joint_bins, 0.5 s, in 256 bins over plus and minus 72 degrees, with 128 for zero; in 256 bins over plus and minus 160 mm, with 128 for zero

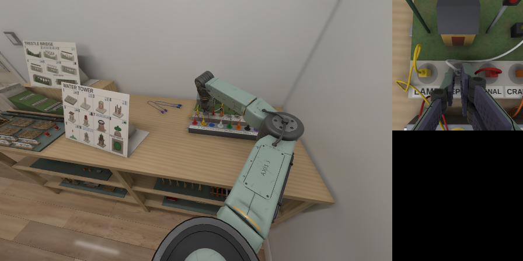R joints 35 99 -88 81 -100 76 49, 913 61 77, 42 -1 -91, -1 -100 0, 8. Torso joints 618. Base. Camera 237 13 534, 72 11 -68, 15 -99 0

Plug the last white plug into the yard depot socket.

128 129 129 128 129 129 128 41 128 128 128 128
